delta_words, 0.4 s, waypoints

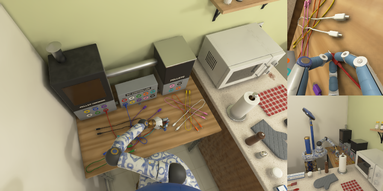R 156 1322 510, 70 64 31, -59 77 -25, 10, tips 0 -16 146, 11 1 145, -12 1 145. Base. Camera 1335, -1 87 49, 100 1 0

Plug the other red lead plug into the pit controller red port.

R left 1 up 4 close 10t500500500i483500492m516500492 B500500500
